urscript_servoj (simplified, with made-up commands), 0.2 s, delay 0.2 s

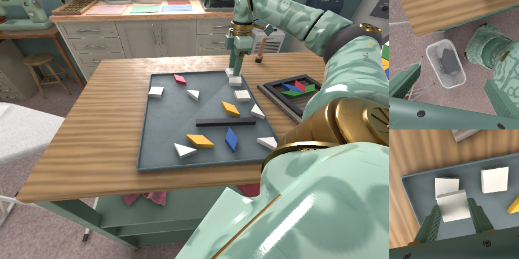R joints 116 88 -96 85 -134 125 85, 400 -597 1008, 0 0 -100, -74 67 0, 46. L joints 135 27 -91 107 163 -116 -135, 385 76 1161, 1 -1 -100, -97 -26 0, 110. Torso joints 279. Base. Head -50 48. Camera 141 -61 1312, 43 -51 -74, -77 -64 0
right: servoj([2.0256, 1.5437, -1.6705, 1.4901, -2.3430, 2.1838, 1.4857])
right: rq_move(148)
left: servoj([2.3642, 0.4715, -1.5802, 1.8737, 2.8530, -2.0278, -2.3490])
left: rq_move(0)
set_torso([0.279])
set_base([0.000, 0.000, 0.0000])
set_head([-0.8728, 0.8369])

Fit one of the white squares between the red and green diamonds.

right: servoj([2.0169, 1.7455, -1.5821, 1.4567, -2.4898, 2.3004, 1.0783])
right: rq_move(157)
left: servoj([2.3712, 0.4704, -1.5798, 1.8709, 2.8593, -2.0317, -2.3478])
set_torso([0.277])
set_base([0.000, 0.000, 0.0001])
